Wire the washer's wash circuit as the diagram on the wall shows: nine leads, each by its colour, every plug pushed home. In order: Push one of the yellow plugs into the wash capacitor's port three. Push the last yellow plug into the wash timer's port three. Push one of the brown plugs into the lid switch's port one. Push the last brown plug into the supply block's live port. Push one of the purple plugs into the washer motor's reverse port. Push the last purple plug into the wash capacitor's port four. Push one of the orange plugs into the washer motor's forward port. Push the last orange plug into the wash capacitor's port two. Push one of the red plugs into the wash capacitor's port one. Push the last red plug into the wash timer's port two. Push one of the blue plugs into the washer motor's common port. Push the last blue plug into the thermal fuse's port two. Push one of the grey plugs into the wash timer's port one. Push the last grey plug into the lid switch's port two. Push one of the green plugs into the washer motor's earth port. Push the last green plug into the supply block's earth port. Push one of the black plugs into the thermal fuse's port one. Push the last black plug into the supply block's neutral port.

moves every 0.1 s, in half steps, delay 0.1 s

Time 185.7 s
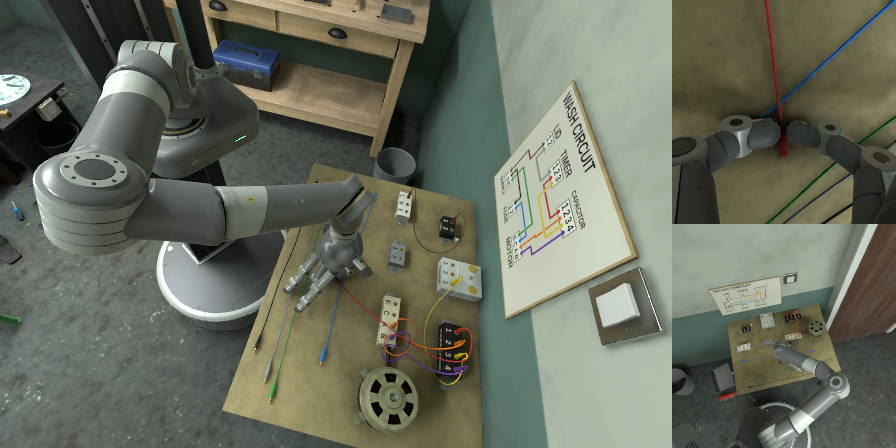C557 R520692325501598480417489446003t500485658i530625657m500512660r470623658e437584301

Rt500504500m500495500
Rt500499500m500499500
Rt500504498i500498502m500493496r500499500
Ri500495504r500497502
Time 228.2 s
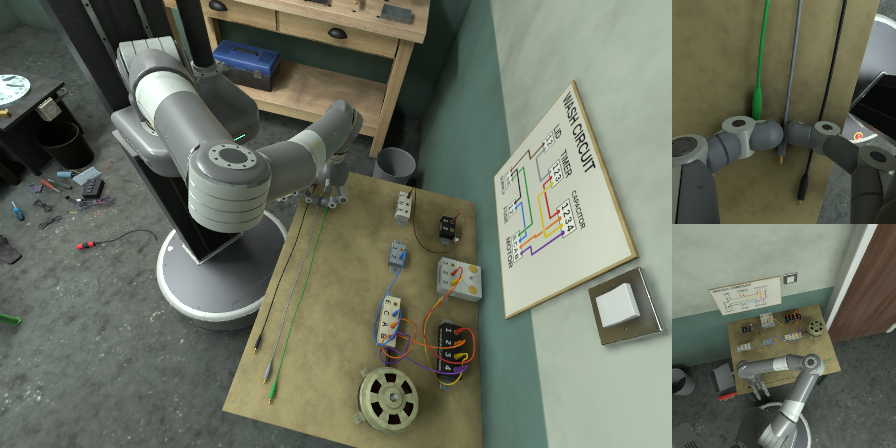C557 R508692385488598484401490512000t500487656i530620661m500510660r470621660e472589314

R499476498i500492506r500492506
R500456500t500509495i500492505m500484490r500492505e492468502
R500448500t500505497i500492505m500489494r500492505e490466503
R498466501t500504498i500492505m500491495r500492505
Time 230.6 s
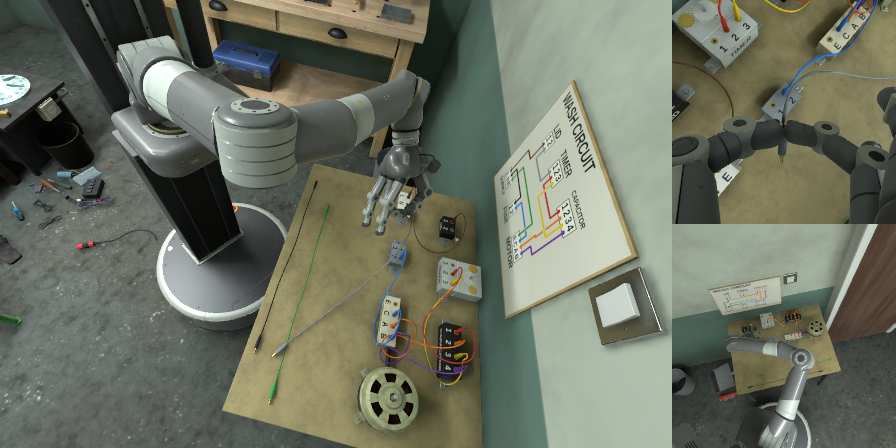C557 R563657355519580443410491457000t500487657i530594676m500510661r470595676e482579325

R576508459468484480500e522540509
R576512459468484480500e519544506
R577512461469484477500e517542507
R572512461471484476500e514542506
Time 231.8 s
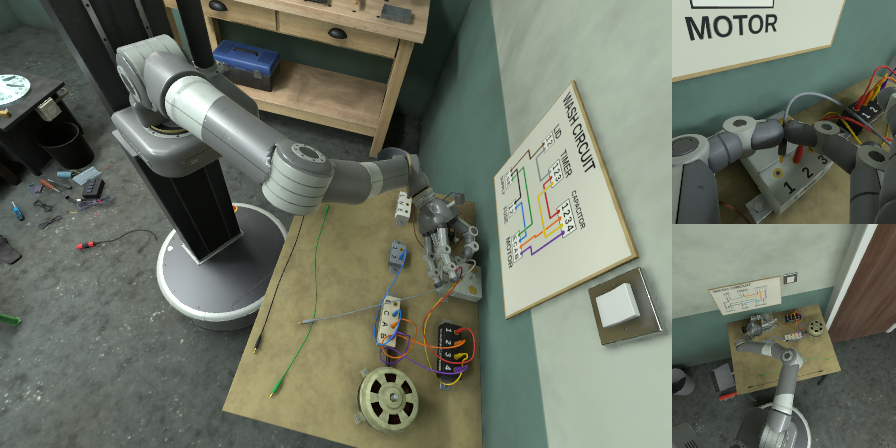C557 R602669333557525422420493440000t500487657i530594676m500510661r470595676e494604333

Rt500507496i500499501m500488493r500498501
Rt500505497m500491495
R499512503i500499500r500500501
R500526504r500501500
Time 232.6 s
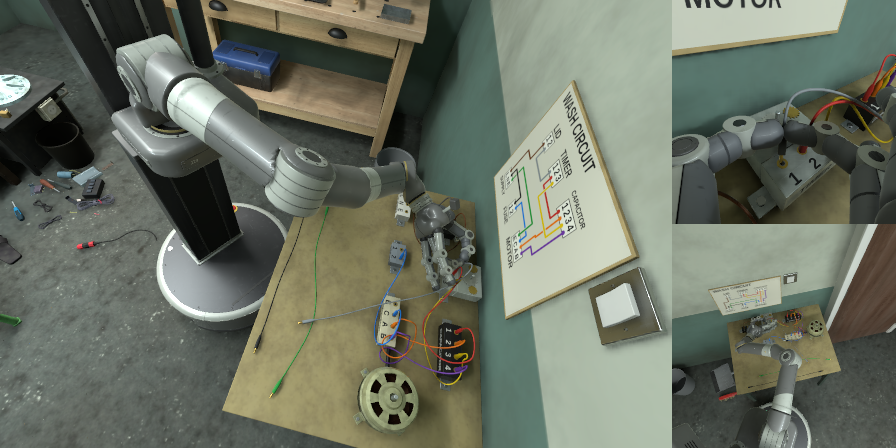C557 R602675333558524422421493439000t500487657i530594676m500509661r470594677e495608334

R491508509t500506497m500489493
R484508512t500507496m500487492
R481510516t500508495m500485491
R483512515t500510494m500484489
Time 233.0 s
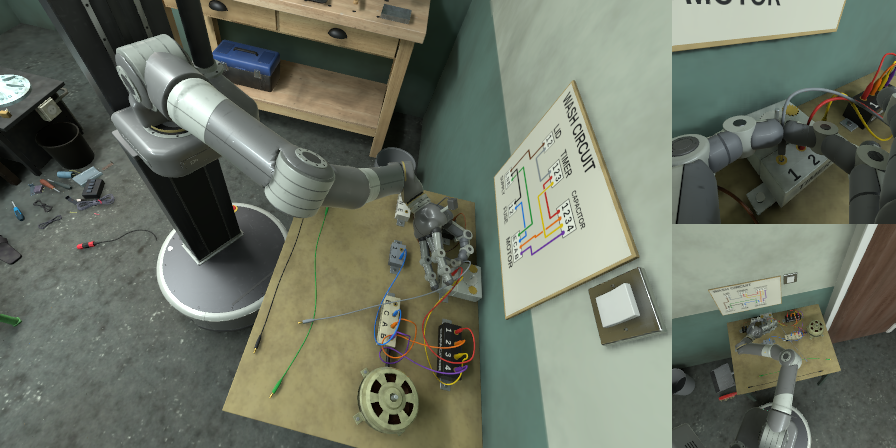C557 R601675334558523422421493439000t500487658i530594676m500508660r470594677e495608334

R487514511t500511493m500482488
R492516506t500512493m500481488
hold
R495516504
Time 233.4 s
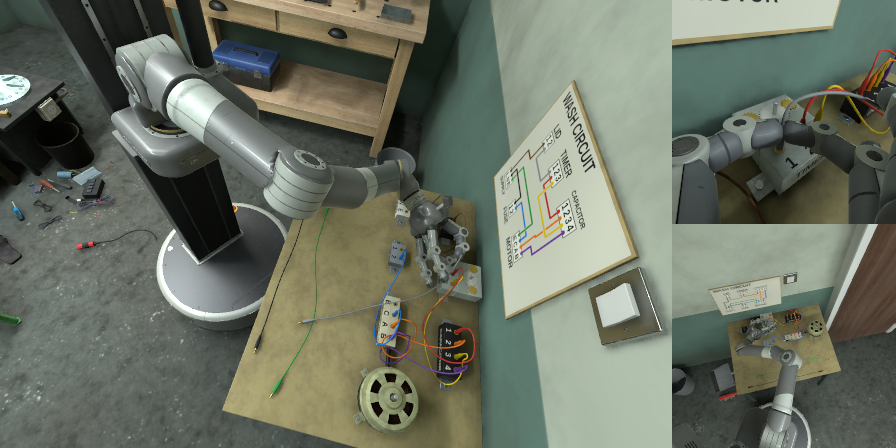C557 R599675335558523422421494439000t500487658i530594676m500507660r470594677e495609334

hold
hold
R495518504
R495530507t500516490m500476483
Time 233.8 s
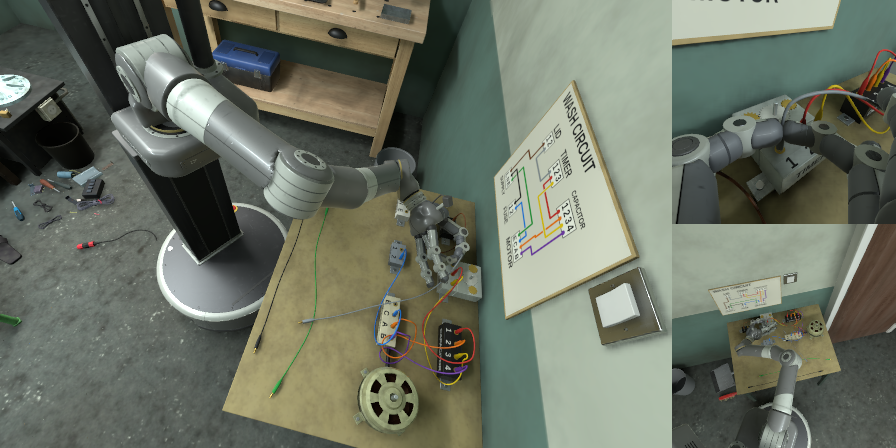C557 R599675335558523422421494439000t500487658i530594676m500507661r470594677e495609334

R495540507t500517489m500475482
R492540506m500474481
Rt500517488
hold
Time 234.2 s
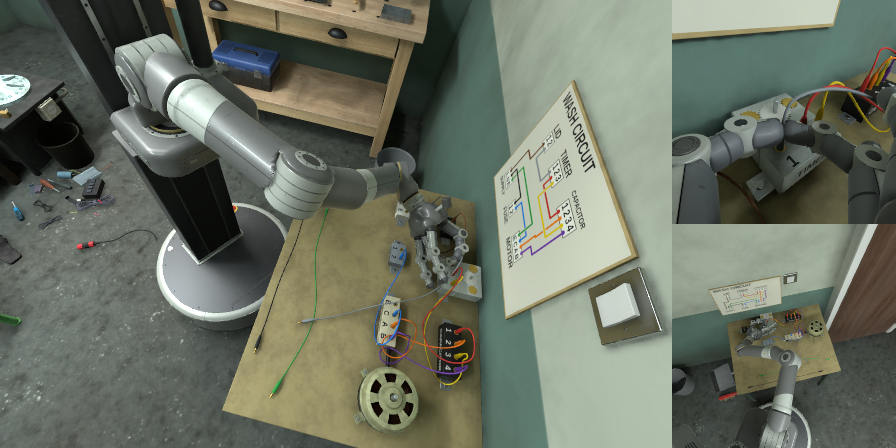C557 R599676335558522421421494440000t500488659i530594676m500508661r470594677e495610335

hold
hold
hold
hold
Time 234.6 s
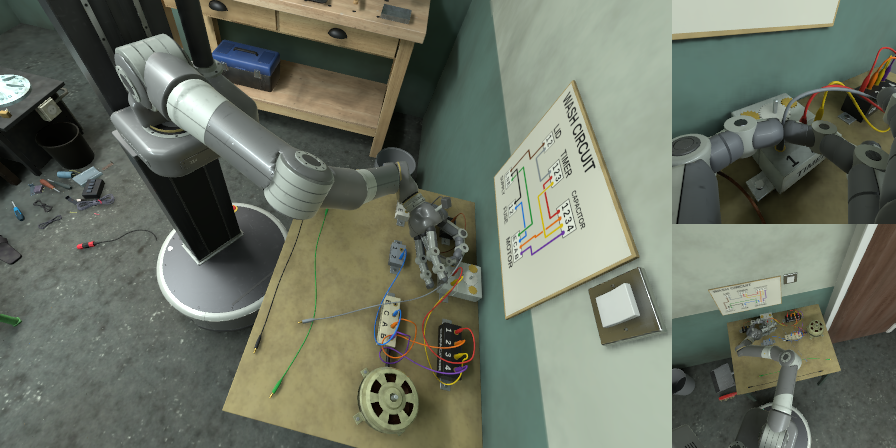C557 R599676335558522422421494440000t500488659i530594676m500508661r470594677e495610334

R494516510
R494500510t500516489m500475482r500501499
R494498510t500511492i500508496m500483487r500508496
Rt500500497i500520489m500498495r500520488
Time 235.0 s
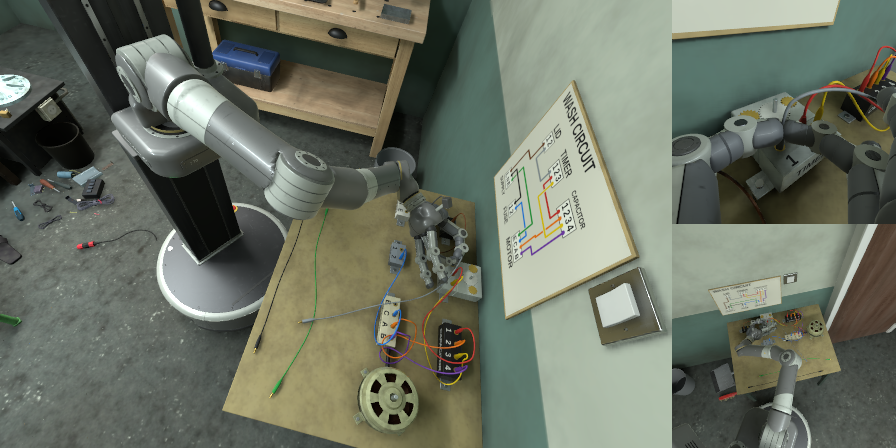C557 R599676335558524422421494440000t500488659i530594676m500507661r470594677e495609334

R495498509t500493498i500524486m500509498r500523486
R495498509t500492498i500521486m500512498r500520486
Rt500492499i500514489m500511500r500513490
R498500496t500496500m500506501r500509493
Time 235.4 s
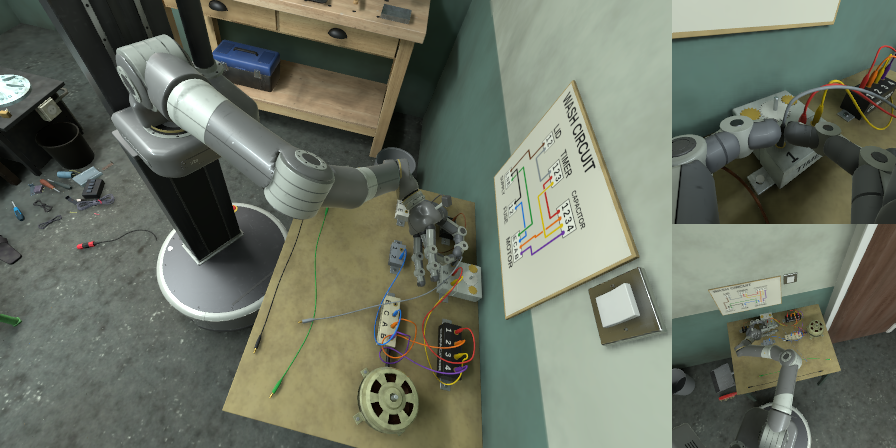C557 R598676337558524422421493439006t500483657i530617663m500513659r470616664e495608334

Rm500501501
R496498502t500501501
R488482517504500503500
R477462527507500505500m500499500e488480484
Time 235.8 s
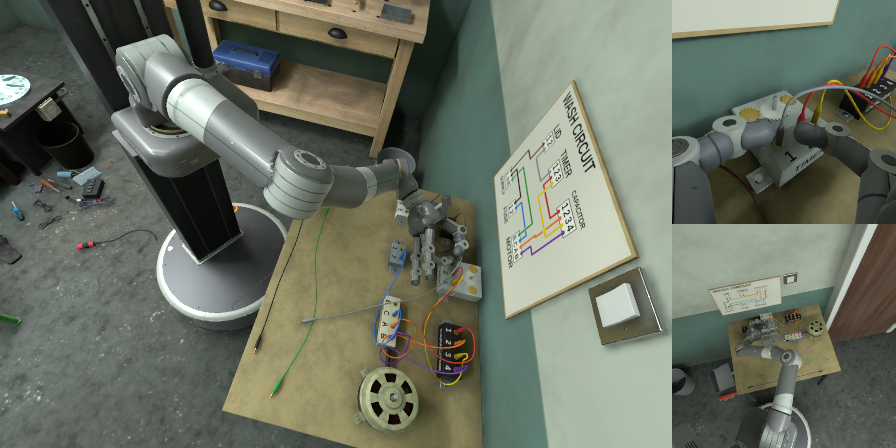C557 R597676337558525422421493439015t500480658i530624657m500518660r470625657e494607333

R465444524513500509500e476464469
R454438511518498514500
R438448486522492518500
R420470463523488520500e401438419
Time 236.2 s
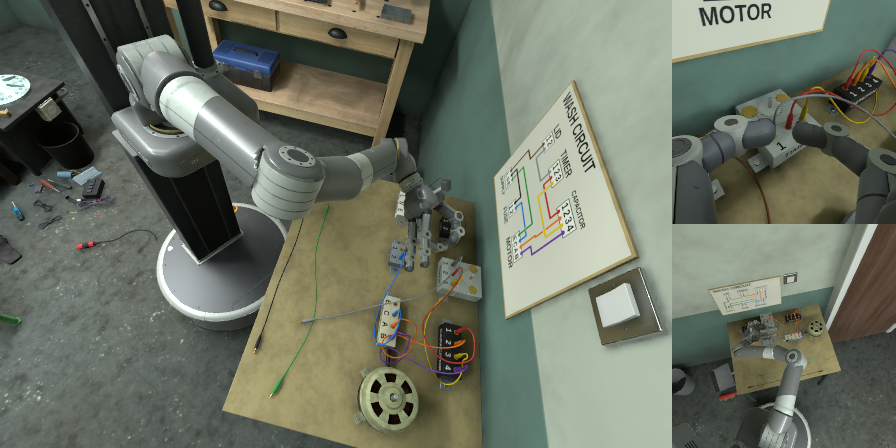C557 R590665341557535425422493438014t500480658i530624657m500518660r470625657e489600327

R410480452524486522500e383448419
R408482453525486524500e374450428
R408482453522484523500e366456438
R408486453522482523500e360462450
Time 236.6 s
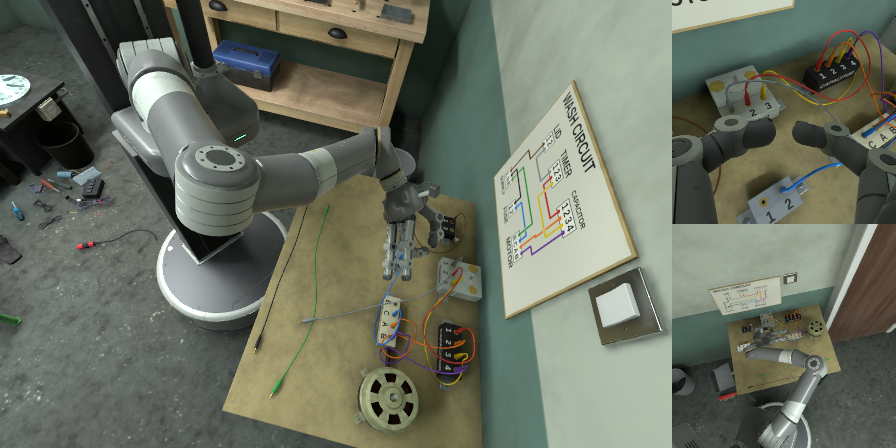C557 R572660333556557440430493429014t500480658i530624657m500517660r470625657e465587311

R410490452520482523500e361474461
R412494452518480523500e361486470
R412502452516478519500e364494481
R415508452513476518500e371498491
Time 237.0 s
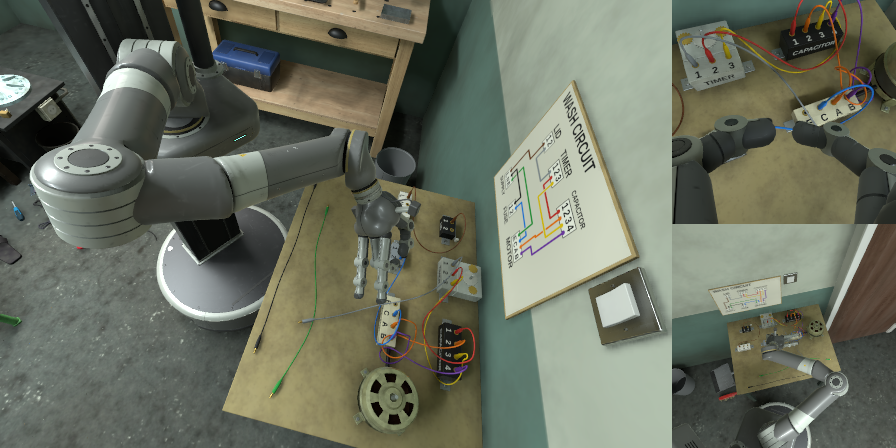C557 R549658322552575459444493417014t500480658i530624657m500517660r470625657e427581300

R416514456511474519500e379508499
R419518457511472517500e387514506
R419524457507470514500e394520511
R421528456504468513500e401522515
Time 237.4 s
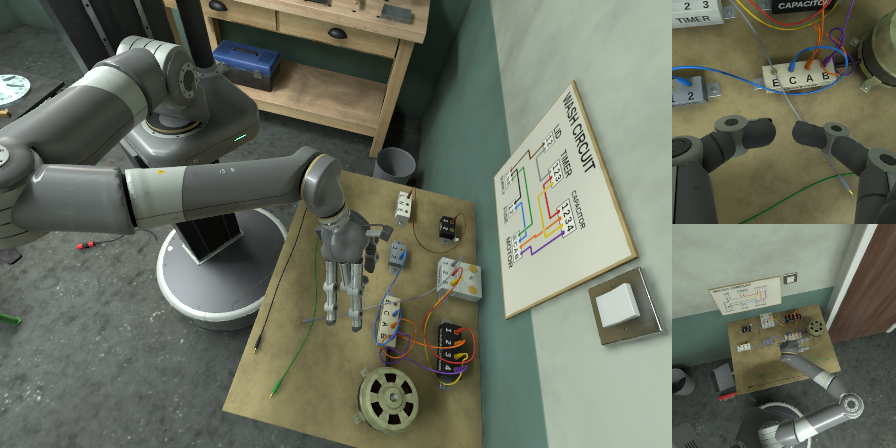C557 R530662312548584476463494407014t500480658i530624657m500517660r470625657e401584301

R423534460504466513500e410532517
R423536460503466512500e421532521
R423534460502466513500e428528522
R423534460502466513500e437530522
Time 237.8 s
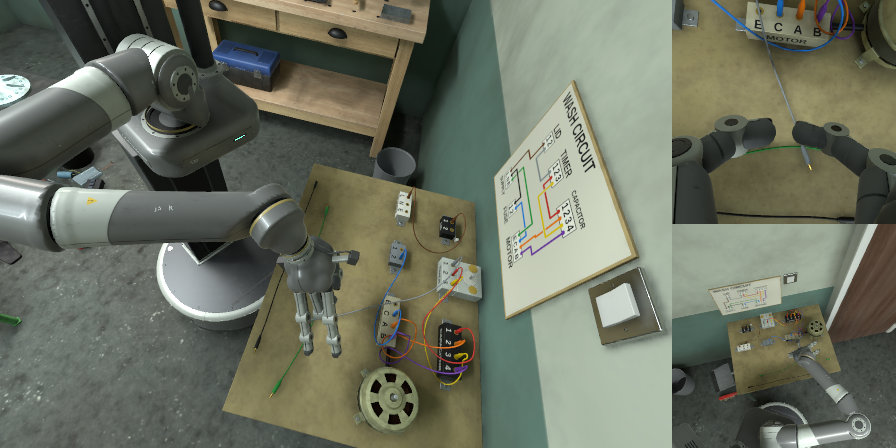C557 R515668304546588488486495401014t500480658i530624657m500517660r470625657e387589304

R424536462502466513500e450534520
R428532462499468512500e458528518
R457520476499480507500
hold
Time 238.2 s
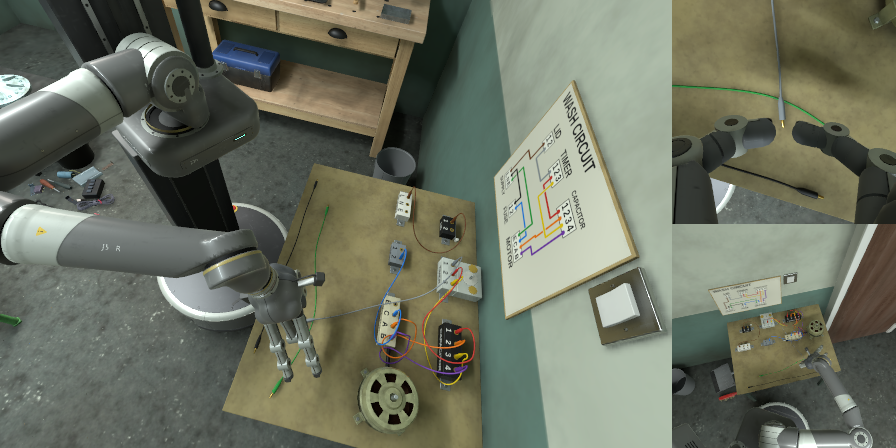C557 R498676296540592500512495401014t500480658i530624657m500517660r470625657e374597309

R500500500
R501498502499500503500
hold
R507504501
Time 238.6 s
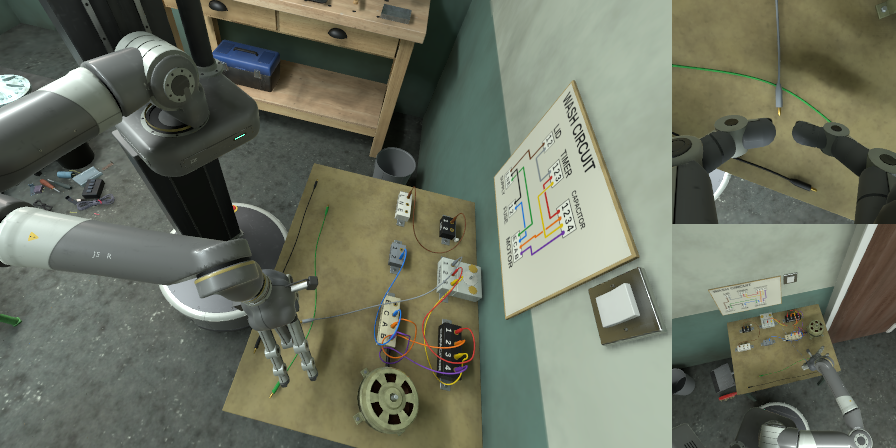C557 R496676295538593501515495401014t500480658i530624657m500517660r470625657e374596309

R532520507495506503500
R556536515488512503500
R552542515488510503500e558504474
R531536509493508503500e540514483
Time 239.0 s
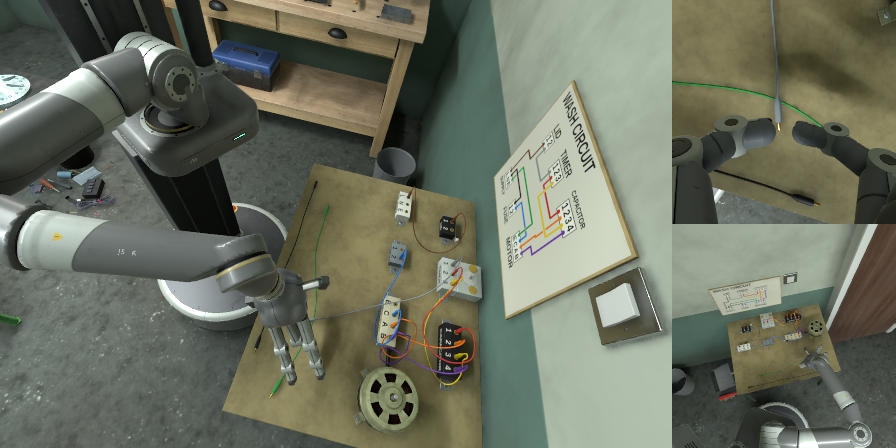C557 R503681296536593496510491401014t500480658i530624657m500517660r470625657e381595306

R512532503
R505530502
R501518502
hold
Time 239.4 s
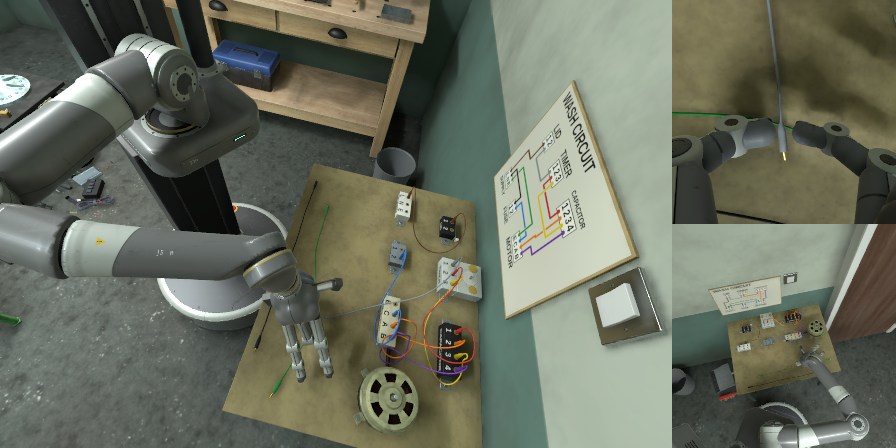C557 R507689298534593492507488401014t500480658i530624657m500517660r470625657e388599303

hold
Rt500504500m500496500
Rt500505500m500495500
Rm500495500
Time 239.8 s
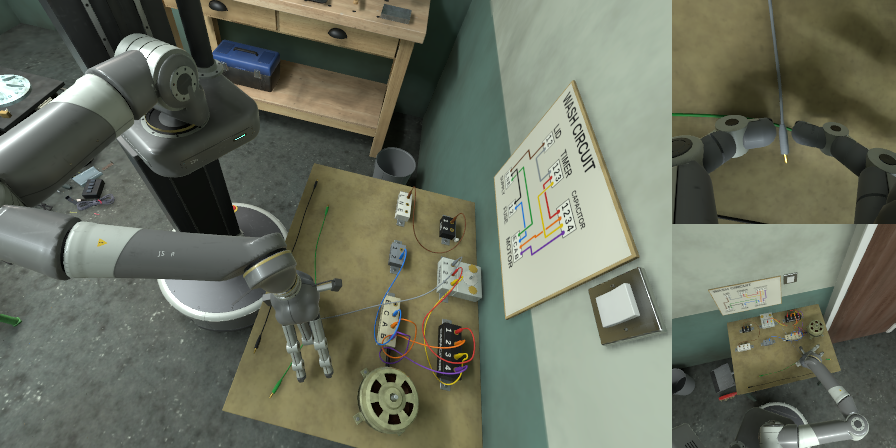C557 R507689298535593491507488401009t500483658i530624657m500515660r470625657e388599303

Rt500504500m500495500
Rt500504500m500495500
Rt500504500m500495500
R500498500t500504499m500496500
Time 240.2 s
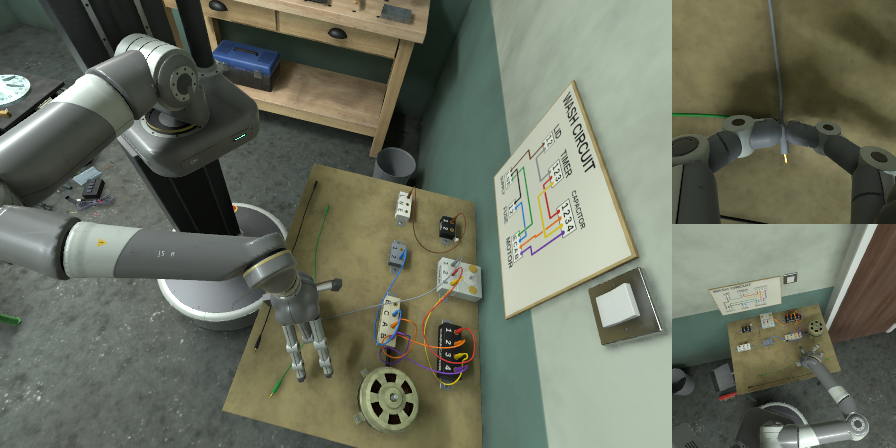C557 R507689298535593491507488401000t500486659i530624657m500510660r470625657e388599303

R500488500t500500499m500499499
R500474500t500503498i500498502m500494497r500498502
R500456500t500502498i500495505m500496498r500494505e493474503
R500448500t500502499i500494505r500493506e495472504
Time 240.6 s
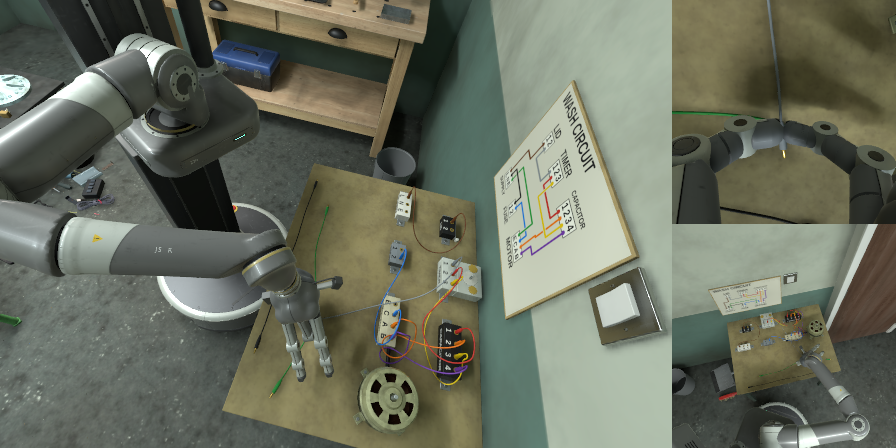C557 R507685298535593491507488401000t500488658i530624657m500508660r470624657e387597303

R500466500i500492506
Ri500494505r500495504
Ri500493505r500496503
Ri500494504
